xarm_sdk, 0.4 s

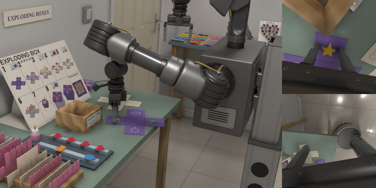R 394 -362 273, 0 0 -100, -95 -32 0, 110. L 483 105 19, 0 0 -100, 41 -91 0, 51. Base. Camera -158 1318 653, 37 -86 -36, -91 -42 5
right.set_servo_cartesian([393.6, -361.9, 272.6, -179.8, 0.2, -71.1])
right.set_gripper_position(850)
left.set_servo_cartesian([482.8, 104.7, 18.5, -180.0, 0.0, 24.0])
left.set_gripper_position(397)
base.move(0.0, 0.0, 0.0)

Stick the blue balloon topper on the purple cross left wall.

right.set_servo_cartesian([393.5, -361.7, 272.7, -179.8, 0.2, -71.1])
left.set_servo_cartesian([469.5, 157.1, 42.0, -179.9, -0.1, 20.2])
base.move(-0.1, 0.0, 0.0)
